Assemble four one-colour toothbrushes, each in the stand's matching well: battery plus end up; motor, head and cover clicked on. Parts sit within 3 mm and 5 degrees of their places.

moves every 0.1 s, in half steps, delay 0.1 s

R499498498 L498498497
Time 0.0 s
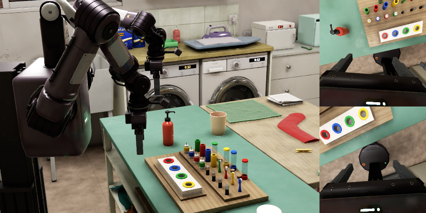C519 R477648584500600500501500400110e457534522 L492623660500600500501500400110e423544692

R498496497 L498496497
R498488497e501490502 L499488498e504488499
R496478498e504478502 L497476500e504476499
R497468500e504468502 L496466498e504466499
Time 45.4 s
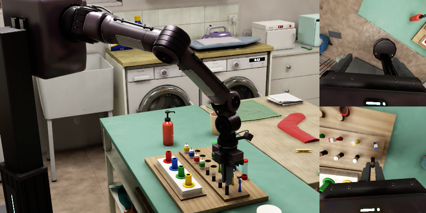C519 R550682581500600500554500416011e503557558 L403572743500600500569500428110e330493720

R426426521
R408448529
R398470533
R400486532
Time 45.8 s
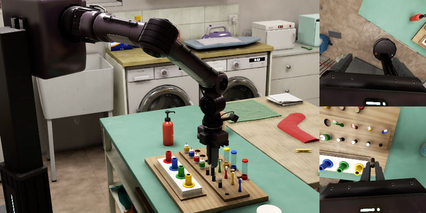C519 R535666585501600500554499416011e493550545 L403572743500600500569500428110e330493720

R421502524
R450514516
R475512506
R491502501
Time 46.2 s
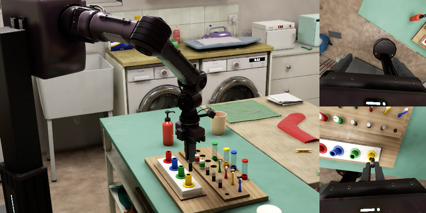C519 R519666590500600500554499416011e490548541 L403572743500600500569500428110e330493720

hold
R497498500
R497500500
R497506500
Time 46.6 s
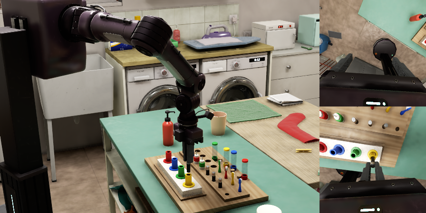C519 R517667591500600500554500416011e490548541 L403572743500600500569500428110e330493720

R497512500
R498514501
R497518502
R497530500
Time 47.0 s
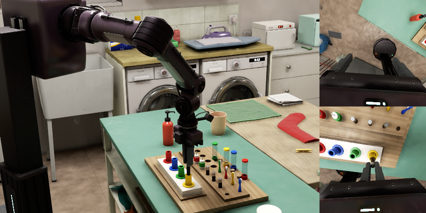C519 R517669591500600500554500416011e491549542 L403572743500600500569500428110e330493720

R497538500
R497534500
R498524501
R497512500
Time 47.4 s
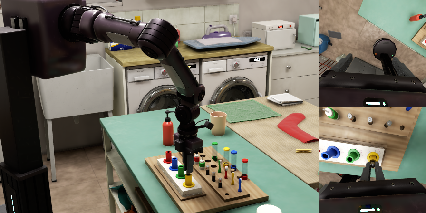C519 R517677591500600500554500416011e495552546 L403572743500600500569500428110e330493720

R497504500
hold
hold
hold
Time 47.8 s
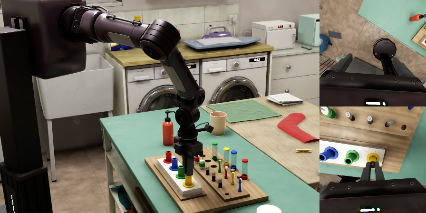C519 R517679591500600500554500416011e495552547 L403572743500600500569500428110e330493720

R498498501500500500514
hold
hold
hold
R499496498
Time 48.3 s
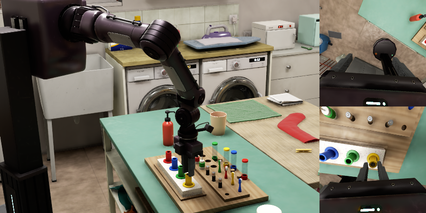C519 R517679591500600500554500416025e496552547 L403572743500600500569500428110e330493720

R506484498
R520472500
R552480504
R582496508
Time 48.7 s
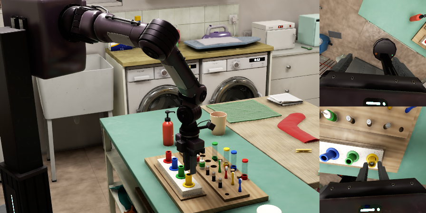C519 R519677591500600500554500416025e495551546 L403572743500600500569500428110e330493720

R596510507
R596518507
R571524506
R540524504
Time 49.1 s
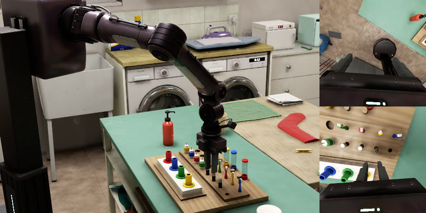C519 R540678593499600500554500416025e501556556 L403572743500600500569500428110e330493720

R514514500
R500502500500500497500
hold
R497498500
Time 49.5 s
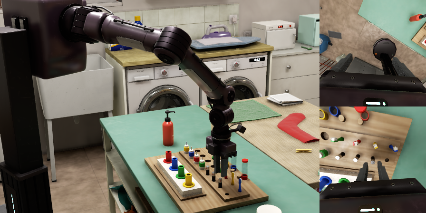C519 R546682593500600500554500416025e504559560 L403572743500600500569500428110e330493719

hold
hold
hold
R499498498
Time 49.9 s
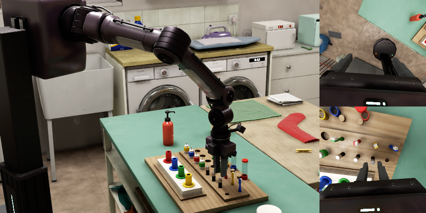C519 R546682593500600500554500416025e504559560 L403572743500600500569500428110e330493720

hold
hold
hold
hold
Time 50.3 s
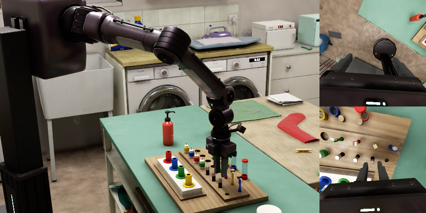C519 R546682593500600500554500416025e504559560 L403572743500600500569500428110e330493720

R497514502
R497528502e509510523
R497526500
R500516500
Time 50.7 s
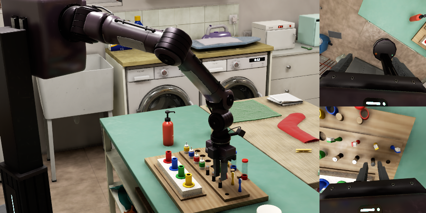C519 R546686593500600500554500416025e505560563 L403572743500600500569500428110e330493720

hold
hold
R497496500500500500475
hold
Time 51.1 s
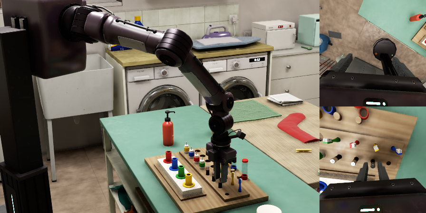C519 R546687593500600500554500416025e505561564 L403572743500600500569500428110e330493720

hold
hold
hold
hold
R496496501
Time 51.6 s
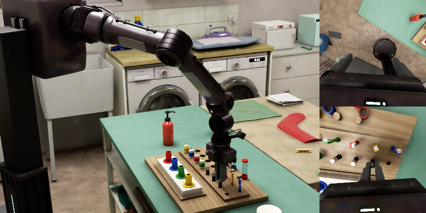C519 R546687593500600500554500416011e505561564 L403572743500600500569500428110e330493720

R496478501
R497458500
R490442503
R477434506
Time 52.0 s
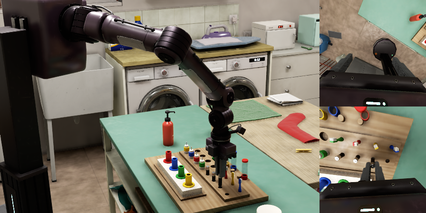C519 R546683594500600500554500416011e504559561 L403572743500600500569500428110e330493720

R451442518
R428456530
R417466535
R412472536
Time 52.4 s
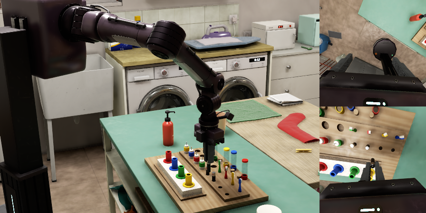C519 R534670598501600500554500416011e500553553 L403572743500600500569500428110e330493720

R410478535
R416484533
R436496524
R460506516
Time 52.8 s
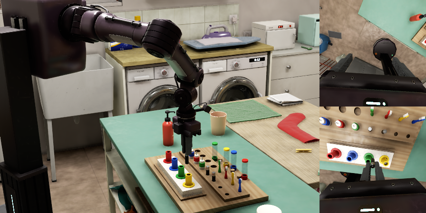C519 R515666606500600500554500416011e497552549 L403572743500600500569500428110e330493720

R480508507
hold
R497498500
hold
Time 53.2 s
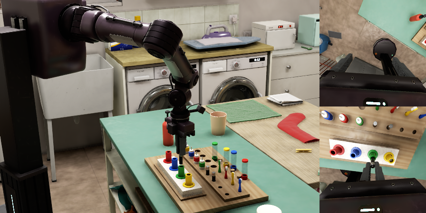C519 R512667607500600500554500416011e497552550 L403572743500600500569500428110e330493720

hold
R499504498
R500512500
R498516501
R497518500
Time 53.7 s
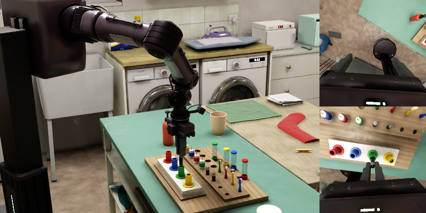C519 R512668607500600500554500416011e498553550 L403572743500600500569500428110e330493720

R499528498
R497538500
R497536500
R499526498e513506518
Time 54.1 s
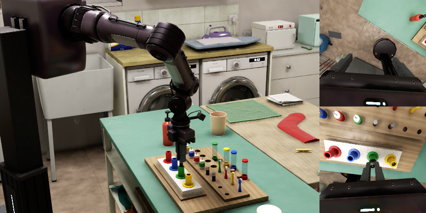C519 R512675607500600500554500416011e500555553 L403572743500600500569500428110e330493720

R498512501
R498502501
R496500498
hold
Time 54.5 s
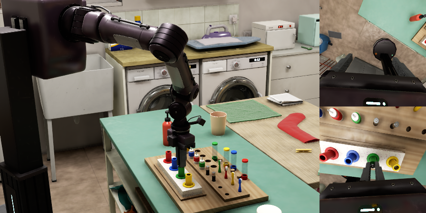C519 R512679607500600500554500416011e501556555 L403572743500600500569500428110e330493720

hold
hold
R498500501500498500514
hold
R497498500
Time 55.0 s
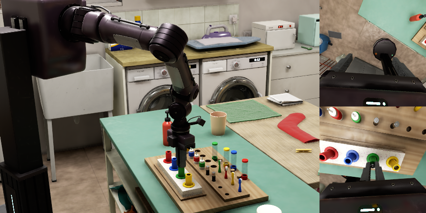C519 R512679607500600500554500416011e501556556 L403572743500600500569500428110e330493720

hold
hold
hold
R504490499
R513476498
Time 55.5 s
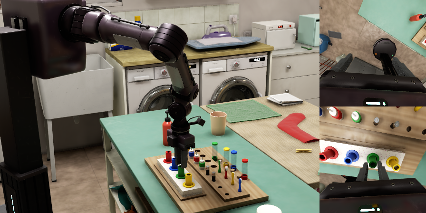C519 R512679607500600500555500416025e501556555 L403572743500600500569500428110e330493720

R538476498
R571488496
R594502494
R601514494
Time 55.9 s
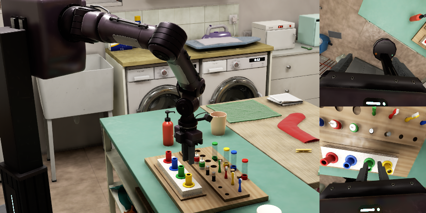C519 R521675607500600500554500416025e501555555 L402572743500600500569500428110e330493720

R585522496
R558526495
R529522496
R509508499
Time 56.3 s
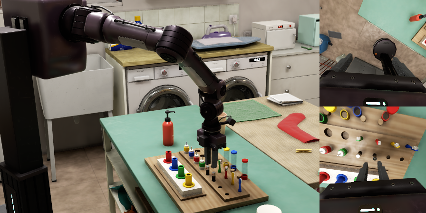C519 R539679606499600500555500416025e506559564 L403572743500600500569500428110e330493720

hold
hold
hold
hold
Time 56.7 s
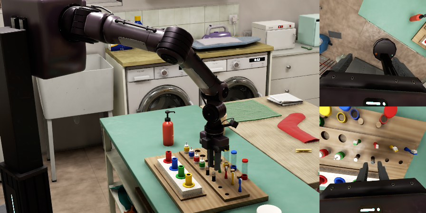C519 R541681606500600500555500416025e506560565 L403572743500600500569500428110e330493719

R498516501
R497530500
R496526498
R497514500
